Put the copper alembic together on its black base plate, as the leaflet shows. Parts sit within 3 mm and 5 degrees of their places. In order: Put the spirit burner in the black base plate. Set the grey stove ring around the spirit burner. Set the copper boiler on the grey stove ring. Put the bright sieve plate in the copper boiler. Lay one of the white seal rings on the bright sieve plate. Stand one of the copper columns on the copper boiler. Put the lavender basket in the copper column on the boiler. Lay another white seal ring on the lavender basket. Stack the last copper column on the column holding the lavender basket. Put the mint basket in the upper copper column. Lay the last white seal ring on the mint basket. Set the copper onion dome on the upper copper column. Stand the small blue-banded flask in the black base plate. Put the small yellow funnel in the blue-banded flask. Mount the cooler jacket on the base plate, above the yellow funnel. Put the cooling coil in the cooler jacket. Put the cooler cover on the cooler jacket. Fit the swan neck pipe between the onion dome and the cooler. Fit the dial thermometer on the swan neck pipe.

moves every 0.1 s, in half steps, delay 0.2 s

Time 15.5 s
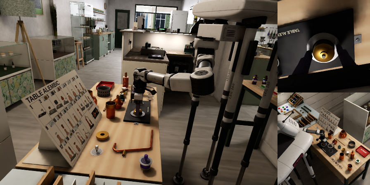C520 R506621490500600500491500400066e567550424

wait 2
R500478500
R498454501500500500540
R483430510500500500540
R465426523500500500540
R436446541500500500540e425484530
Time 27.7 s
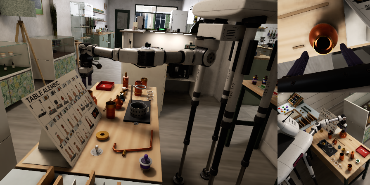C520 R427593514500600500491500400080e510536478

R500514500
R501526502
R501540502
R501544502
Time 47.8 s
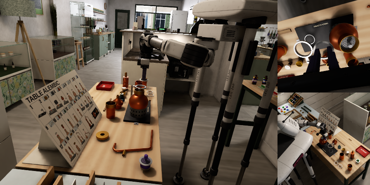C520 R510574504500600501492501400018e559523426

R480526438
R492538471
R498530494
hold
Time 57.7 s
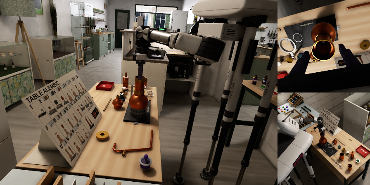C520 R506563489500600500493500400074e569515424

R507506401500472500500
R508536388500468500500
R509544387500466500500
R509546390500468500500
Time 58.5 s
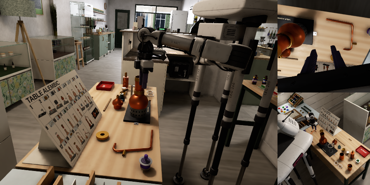C520 R508571446500600500536501407036e594522419

R506544389500468500500
R508546388500468500500
R509546390500468500500
R509544390498466501500
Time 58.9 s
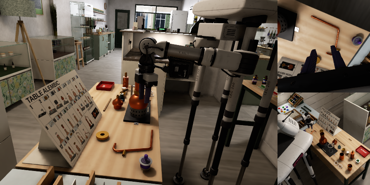C520 R509579426500600501553500415036e600527418

R509544390498468501500
R509544390498468501500
R507548394500468500500
R507560404500472500500
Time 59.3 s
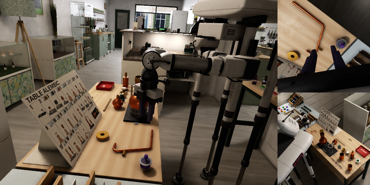C520 R511588404500600500571500429036e601531418

R504572420499476498500
R502570449497486500500
R498556477498494501500
R498532497
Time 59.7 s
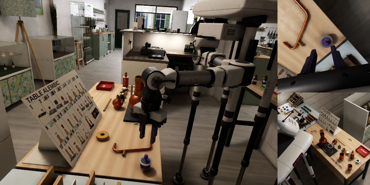C520 R512601388501600500582500442036e598537418

R498512501
hold
hold
R500510500
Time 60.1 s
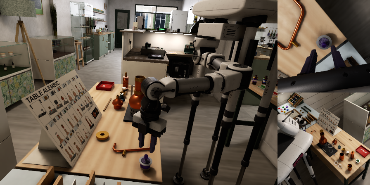C520 R512605387500600500582500442036e598540418

R500522500
R500534500
R499538498
R499536498
R500526500
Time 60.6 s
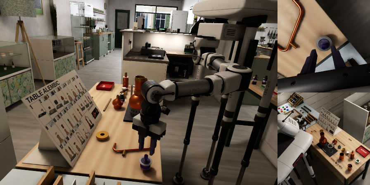C520 R512609387500600500582500442036e597542418

R500514500
hold
hold
R500500500500498500473
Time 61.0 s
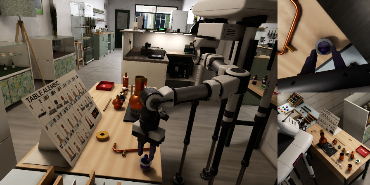C520 R512614387500600500582500442036e597544418

hold
R500500500500500500500
hold
hold
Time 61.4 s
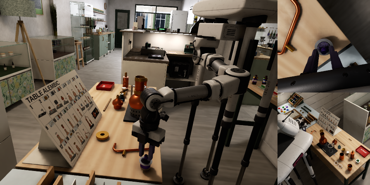C520 R512614387500600500582500443013e597544418

hold
R500500500500500500496
R500500500500500500504
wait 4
R501480502
R501456504
R500426517500506500500
R497410537500512500500
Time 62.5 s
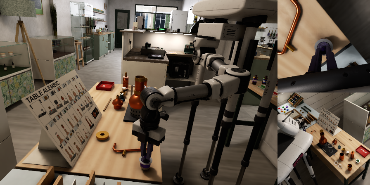C520 R512610387500600500582500443013e597542418

R495410561500518500500
R493422579500522500500
R493436592502526499500
R492440597502528499500e506476501
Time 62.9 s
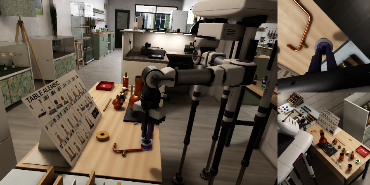C520 R511594398500600500575500434013e601533418

R491444600500530500500
R493444599500530500500
R493444599500528500500
R491442600502528499500
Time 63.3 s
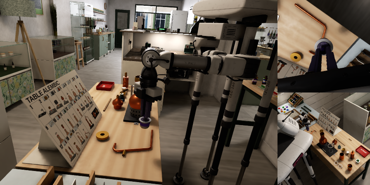C520 R510582418500600499560500420013e601528418

R491444600502530499500
R490442599502530499500
R492444597500528500500
R493442599500528500500
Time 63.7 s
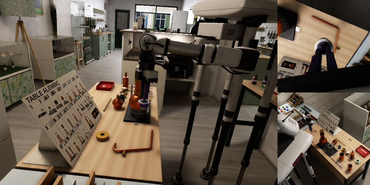C520 R509570438500600500543500410013e598522419

R493444599500528500500
R493444599502530499500
R492444597502530499500
R490442599503528500500
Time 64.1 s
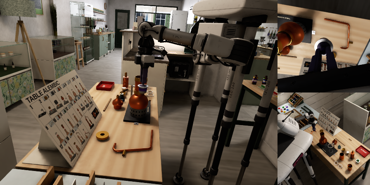C520 R508559457500600499525499403013e589515420

R490442599500528500500
R493446599500528500500
R493464599500528500500
R494486591502526499500
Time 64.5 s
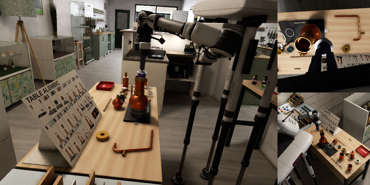C520 R506548477500600499505499400013e577508423

R495514561502518499500
R497532527
R499528506501502502500
hold
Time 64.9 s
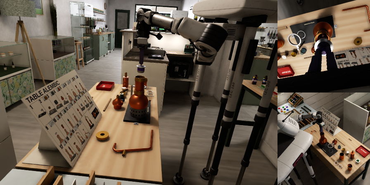C520 R505549490501600500492500400013e568507426

hold
hold
R500508500
R500516500
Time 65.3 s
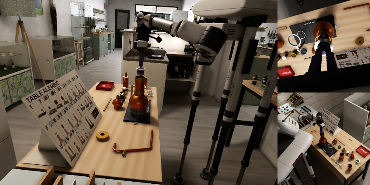C520 R506550490500600500491500400013e568508426

R498520501
R498522501
R501528502
R502536499
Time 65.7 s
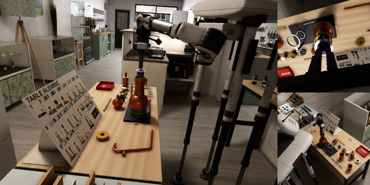C520 R505554491500600500492500400013e568510425

R500542500
R500548500
R500542500
R500530500500500500513
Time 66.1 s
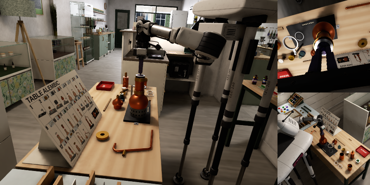C520 R506562491500600500492500400013e568514424

R500514500
R500506500
hold
hold
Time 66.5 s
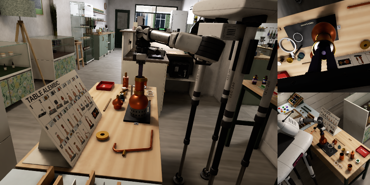C520 R506566490500600500492500400023e568516424

hold
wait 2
R500478500
R505458494500498500484e510476503
R526452471500492500500e542476494
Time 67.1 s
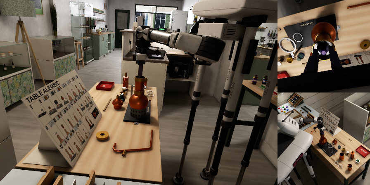C520 R506565490500600500492500400026e568515424

R550464446500484500500e580486484
R568482426500478500500
R570496422500478500500
R557504436500482500500
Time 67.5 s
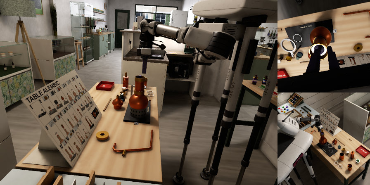C520 R514557481499600500501500400010e581512421

R541504455499486498500
R522502476
hold
hold
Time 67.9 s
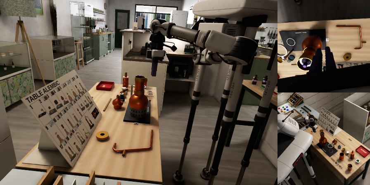C520 R523558471500600500511500401010e596515420

hold
B500499499
B499496497
B497490493
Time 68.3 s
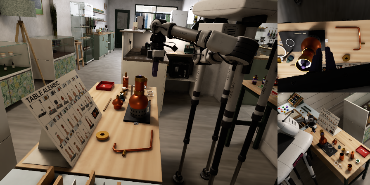C520 R523558471500600500511500401010e596515420

B495484488
B493478483
B492473479
B491468477
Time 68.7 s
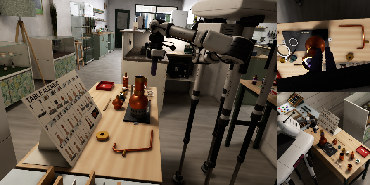C520 R521558481500600500508500400010e593515427

B489464474
B488461471
B487458468
B486456467
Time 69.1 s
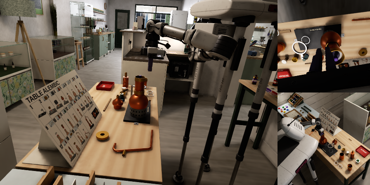C520 R518558505500600500501500400010e586515446

B486455466
B486455466
B486455466
B485455466
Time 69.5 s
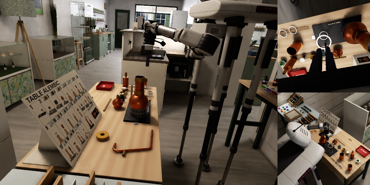C520 R517558536500600500491500400010e579515472

B486456467
B487459469
B489462472
B489466474
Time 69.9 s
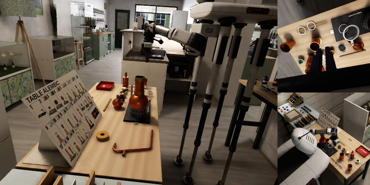C520 R519558567500600499482499402010e574515497

B491470477
B492474481
B494479485
B496485489
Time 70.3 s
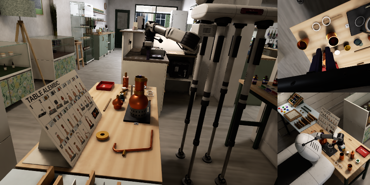C520 R522558589500600499476499403010e573515515

B497491493
hold
hold
hold
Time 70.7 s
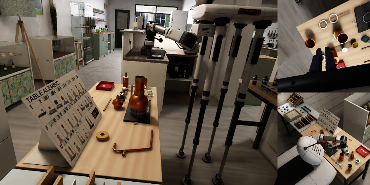C520 R523558597500600499474499404010e573515522

hold
hold
R502502499
R505514489
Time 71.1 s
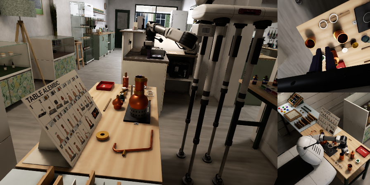C520 R523558596500600500474500404010e573515522

R510532476
R517554458
R521572448
R523584444
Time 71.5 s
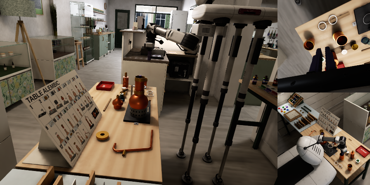C520 R525564592500600500474500404010e577520519

R523590446
R519594451
R517598458
R513602466
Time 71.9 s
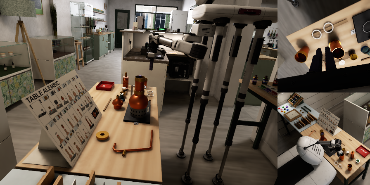C520 R529582581500600500474500404010e591532515

R510602473
R506602481
R505598486
R503580493
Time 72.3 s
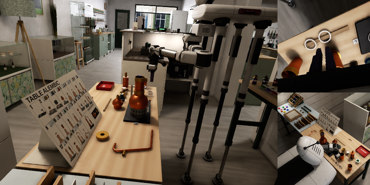C520 R531605575500600500474500404010e599542514

R502554499
R500528500
hold
hold
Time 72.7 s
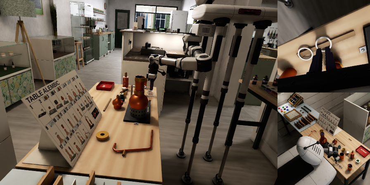C520 R532615574500600500474500404010e600547515

hold
hold
R498510501e501514502
R498522501
R498534501
